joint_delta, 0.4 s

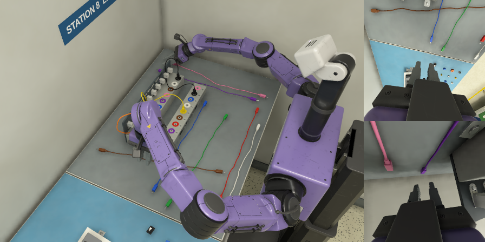R joints 94 44 61 43 -13 -37 131, 775 -421 65, 75 31 -58, -38 92 0, 26. L joints 137 42 57 94 -28 -111 -11, 519 238 232, 7 11 -99, -100 -2 -7, 21. Torso joints 699. Base. Camera 149 740 1149, 27 -59 -76, -91 -42 0

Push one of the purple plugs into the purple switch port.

R421426553359556444447501 B500500500
